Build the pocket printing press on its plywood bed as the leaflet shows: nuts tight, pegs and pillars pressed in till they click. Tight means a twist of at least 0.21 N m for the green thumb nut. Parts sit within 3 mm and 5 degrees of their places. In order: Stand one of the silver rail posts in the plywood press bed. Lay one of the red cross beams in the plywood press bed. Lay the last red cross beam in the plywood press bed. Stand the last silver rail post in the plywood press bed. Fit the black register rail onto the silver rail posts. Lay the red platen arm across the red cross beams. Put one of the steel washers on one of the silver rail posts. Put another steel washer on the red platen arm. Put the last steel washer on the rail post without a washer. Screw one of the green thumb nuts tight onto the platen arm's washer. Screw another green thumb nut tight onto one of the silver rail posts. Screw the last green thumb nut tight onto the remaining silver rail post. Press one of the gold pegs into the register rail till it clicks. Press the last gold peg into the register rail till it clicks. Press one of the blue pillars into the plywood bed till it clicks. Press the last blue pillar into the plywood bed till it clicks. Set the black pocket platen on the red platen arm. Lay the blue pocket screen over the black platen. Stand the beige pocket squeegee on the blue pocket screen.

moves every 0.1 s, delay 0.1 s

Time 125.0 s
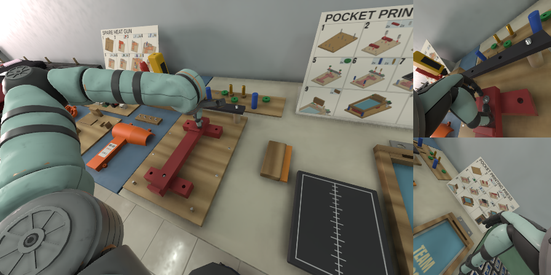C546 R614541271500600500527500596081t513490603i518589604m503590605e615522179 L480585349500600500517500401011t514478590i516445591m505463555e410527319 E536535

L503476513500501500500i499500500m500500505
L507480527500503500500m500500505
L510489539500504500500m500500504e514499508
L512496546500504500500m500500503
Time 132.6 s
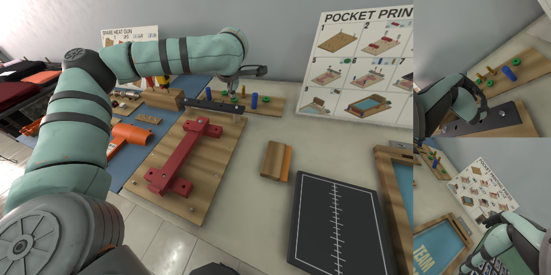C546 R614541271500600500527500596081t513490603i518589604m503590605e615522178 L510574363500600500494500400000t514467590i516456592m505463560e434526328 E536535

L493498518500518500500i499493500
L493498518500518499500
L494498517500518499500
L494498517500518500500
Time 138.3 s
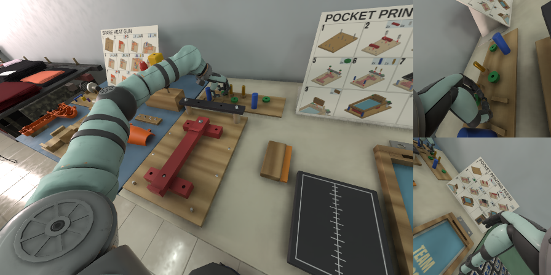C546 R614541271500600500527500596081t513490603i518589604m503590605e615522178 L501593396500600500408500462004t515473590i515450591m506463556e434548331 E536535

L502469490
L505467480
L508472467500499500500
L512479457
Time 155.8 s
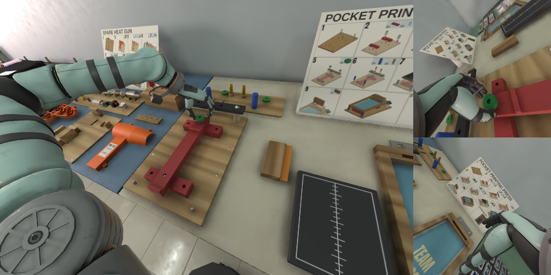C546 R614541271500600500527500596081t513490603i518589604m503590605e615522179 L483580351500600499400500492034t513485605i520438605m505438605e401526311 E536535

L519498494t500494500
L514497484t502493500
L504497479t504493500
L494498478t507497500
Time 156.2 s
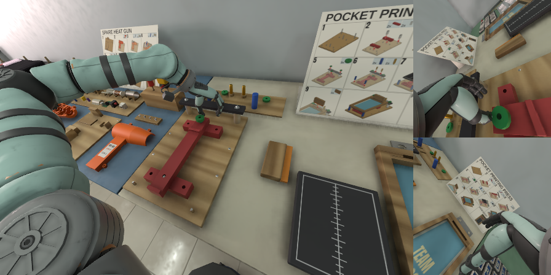C546 R614541271500600500527500596081t513490603i518589604m503590605e615522178 L490580352500600500400500492035t508486604i520438605m505438605e405526314 E536535

L485499485t507502500
L479500495t505505501
L481500506t502508501
L486500515t499508501
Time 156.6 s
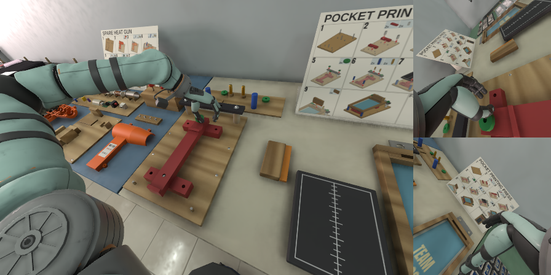C546 R614541271500600500527500596081t513490603i518589604m503590605e615522179 L487580345500600500400500492026t515477603i520438605m505438605e399526310 E536535

L496500519t496508501
L506500519t493505501
L515500512t492499500
L520499502t492494500
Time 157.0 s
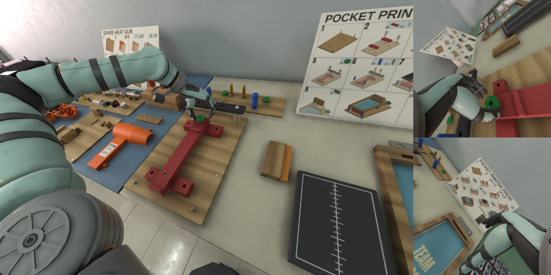C546 R614541271500600500527500596081t513490603i518589604m503590605e615522179 L485580352500600499400500492040t519491605i520438605m505438605e402526312 E536535

L517498490t495491499
L511497481t499490499
L501497478t503491499
L491498479t508495500
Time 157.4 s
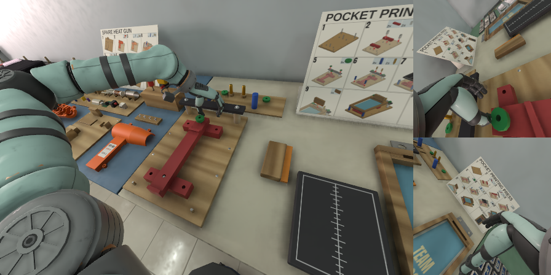C546 R614541271500600500527500596081t513490603i518589604m503590605e615522178 L491580350500600500400500492034t504485603i520438605m505438605e404526314 E536535

L483499487t509501501
L479500498t507506502
L482500509t504510503
L488501518t499512503
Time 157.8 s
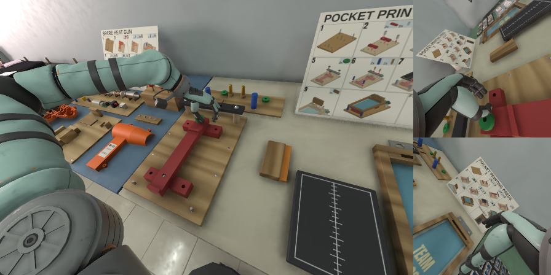C546 R614541271500600500527500596081t513490603i518589604m503590605e614522179 L487580345500600500400500492022t514473602i520438605m505438605e399526310 E536535

L498501520t494512502
L508501519t492508501
L516500510t491500500
L520499499t491493499
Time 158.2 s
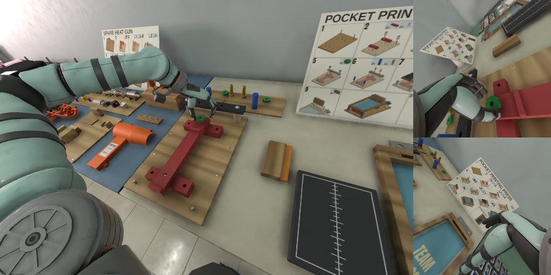C546 R614541271500600500527500596081t513490603i518589604m503590605e615522179 L485580353500600499400500492042t519493605i520438605m505438605e403527313 E536535

L516498487t493489499
L509497479t499487499
L498497478t505489500
L488498481t510495501
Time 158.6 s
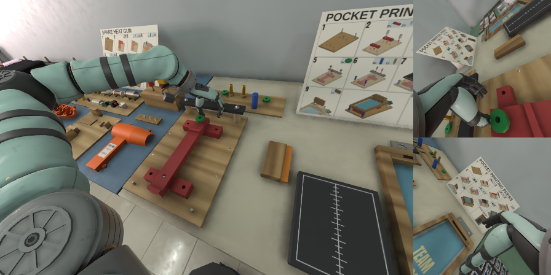C546 R614541271500600500527500596081t513490603i518589604m503590605e615522178 L491580349500600500400500492034t502485603i520438605m505438605e404526314 E536535

L481499491t510502501
L478500502t508507502
L483501512t503512502
L491501519t497514503
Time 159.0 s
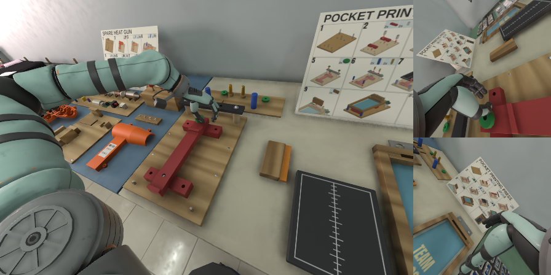C546 R614541271500600500527500596081t513490603i518589604m503590605e614522179 L485580346500600500400500492021t518472602i520438605m505438605e399526310 E536535

L501501520t493514502
L511501518t489510501e517499514
L518501508t489500500
L519499495t490492500
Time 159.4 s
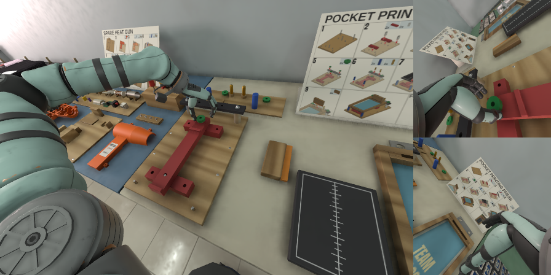C546 R614541271500600500527500596081t513490603i518589604m503590605e616522179 L486580353500600499400500492044t520495605i520438605m505438605e403526314 E536535

L513497484t493488500
L505497477t499486500
L495498478t506488500
L486498483t512493501
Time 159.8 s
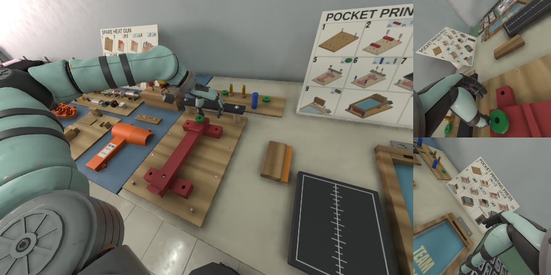C546 R614541271500600500527500596081t513490603i518589604m503590605e615522178 L491580349500600500400500493034t498485603i520438605m505438605e404525313 E536535

L480498492t512502502
L479498503t511510503
L485500514t508517504
L492500521t501521504
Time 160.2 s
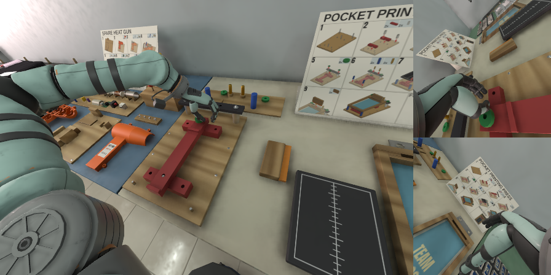C546 R614541271500600500527500596081t513490603i518589604m503590605e614522179 L485580346500600500400500493015t513466601i520438605m505438605e398525310 E536535

L502501520t495524504
L510503516t485525504
L514504508t478521503
L513504498t472515502
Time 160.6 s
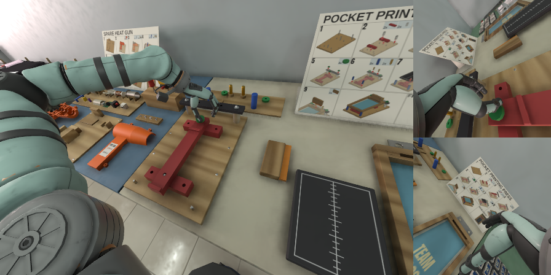C546 R614542271500600500527500596081t513490603i518589604m503590605e615522180 L486580352500600499400500492028t535479602i520438605m505438605e403526315 E536535

L507504490t469507501
L499503485t470499501
L489503487t474494500
L481503492t480492499
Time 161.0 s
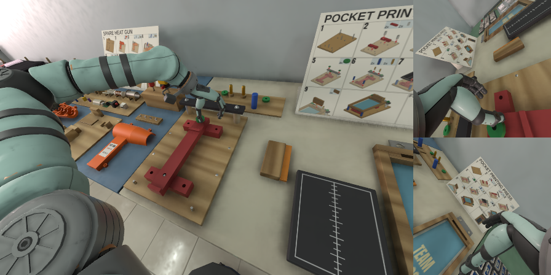C546 R614542271500600500527500596081t513490603i518589604m503590605e615522180 L491580348499600499400499491046t520497604i520438605m505438605e404526315 E536535

L479502502t483493498
L481501511t486496498
L489500518
L498500522t486498497
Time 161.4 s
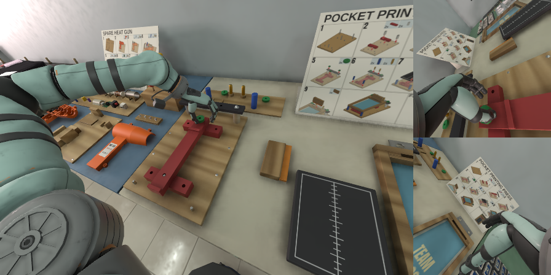C546 R614541271500600500527500596081t513490603i518589604m503590605e615522180 L485580346500600500400500491034t513485605i520438605m505438605e399526310 E536535

L509500518t488495497
L517499508t504497500
L517497496t511499502
L514497486t512500502
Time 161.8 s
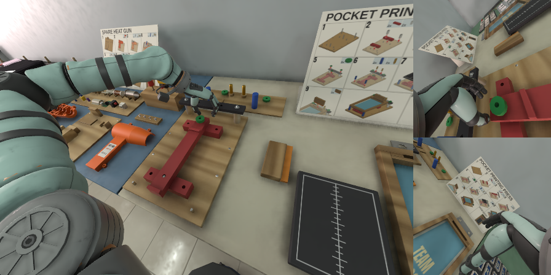C546 R614541271500600500527500596081t513490603i518589604m503590605e615522178 L487581353500600499400500492033t501484603i520438605m505438605e404526313 E536535

L506498481
L496499480t507501501
L487500484t509504501
L480500492t507507501
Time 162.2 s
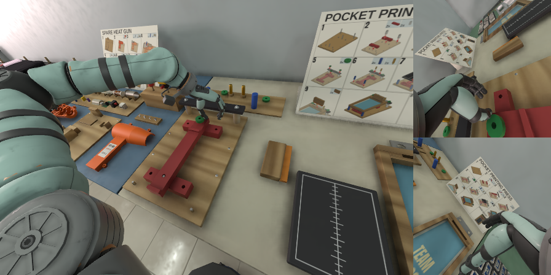C546 R614541271500600500527500596081t513490603i518589604m503590605e614522178 L490580347500600500400500492027t509478604i520438605m505438605e403526313 E536535

L479500502t503509501
L482500512t499511501
L490499512t496508501
Lt495505500
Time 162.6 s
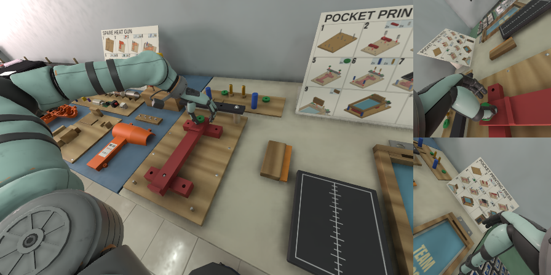C546 R614541271500600500527500596081t513490603i518589604m503590605e615522179 L484581348500600500400500492033t519484605i520438605m505438605e399526310 E536535

L499499500t495501500
Lt497497500
Lt499496500
hold
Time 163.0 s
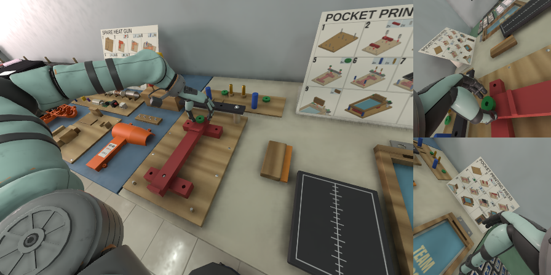C546 R614541271500600500527500596081t513490603i518589604m503590605e615522178 L482581349500600500400500492037t513487605i520438605m505438605e399526309 E536535

L501499502t500497500
L505499510
L510498513t499496499
L516498508
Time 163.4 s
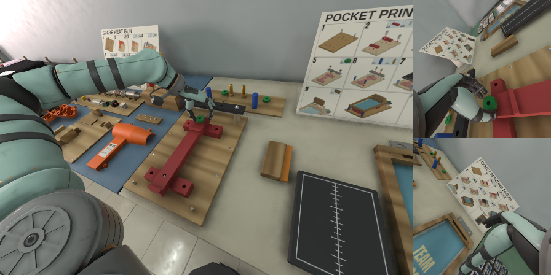C546 R614541271500600500527500596081t513490603i518589604m503590605e615522179 L483581351500600500400500492037t514487605i520438605m505438605e400526311 E536535

L519499500t500493499e515497511
L517498490t502492499
L510497483t503494500
L501498478
